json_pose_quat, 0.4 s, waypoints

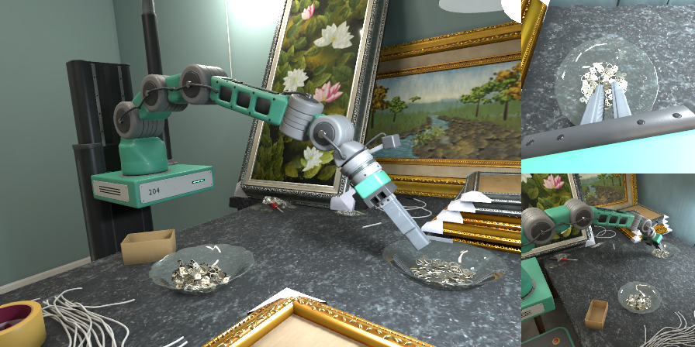R 872 64 69, 63 5 -77, 22 -97 12, 14. Camera 1041 -556 304, -65 74 -16, 76 65 -7
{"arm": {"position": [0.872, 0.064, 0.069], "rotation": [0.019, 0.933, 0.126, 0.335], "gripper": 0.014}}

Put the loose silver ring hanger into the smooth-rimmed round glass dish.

{"arm": {"position": [0.872, 0.066, 0.040], "rotation": [0.019, 0.934, 0.126, 0.335], "gripper": 0.028}}
